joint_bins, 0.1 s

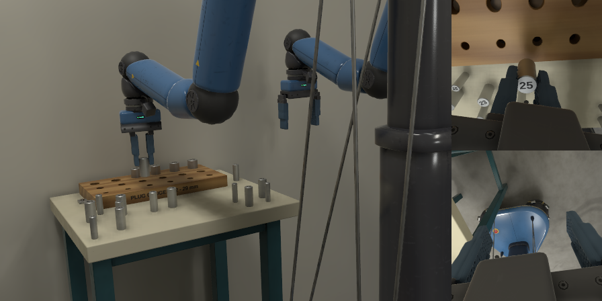R joints -4 17 96 0 -113 4, 525 -182 140, 0 0 -100, 0 -100 0, 94. L joints 10 13 95 0 -108 -23, 503 289 102, 0 0 -100, -22 -98 0, 24. Torso joints 807. Base. Camera -715 649 358, 89 -42 -19, -44 -90 -5

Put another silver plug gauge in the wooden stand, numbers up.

128 128 128 128 128 128 255 129 142 107 128 135 127 0 128 128 128 128
